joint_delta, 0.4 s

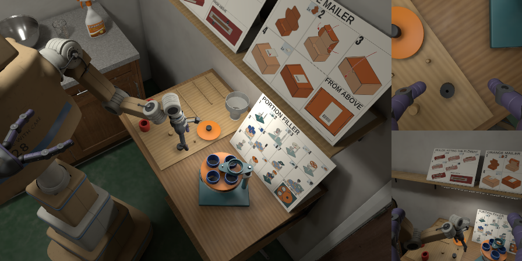R joints 80 41 -26 138 -53 4 -149, 284 -25 669, 18 98 -7, 98 -18 1, 126, tips 0 -74 146, 0 74 147. L joints 15 13 -1 97 41 -102 76, 417 406 137, 21 9 -97, 44 -90 1, 78, tips 0 48 146, 0 -47 147. Torso joints 746. Base. Camera 799 -250 1289, -26 51 -82, 89 46 0

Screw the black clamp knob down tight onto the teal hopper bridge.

R500500500501500500501500 L508480557390493474474500t500500500i500499500 B500500500
